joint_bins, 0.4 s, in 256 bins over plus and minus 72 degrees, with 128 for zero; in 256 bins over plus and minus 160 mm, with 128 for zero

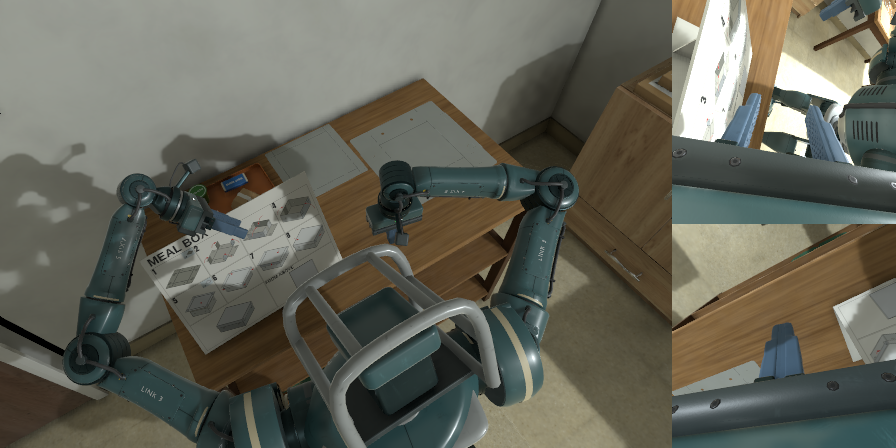R joints 110 43 -86 116 -70 99 -105, 372 -147 203, 1 0 -100, 0 100 0, 0. L joints 106 50 -83 81 -36 94 -22, 452 174 306, -23 -71 -67, -84 -20 51, 50. Torso joints 298. Base. Camera -112 76 1075, 54 -11 -83, -31 -95 -8

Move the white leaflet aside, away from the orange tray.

128 128 128 128 128 128 128 1 125 109 128 87 123 143 111 115 128 128 128 128
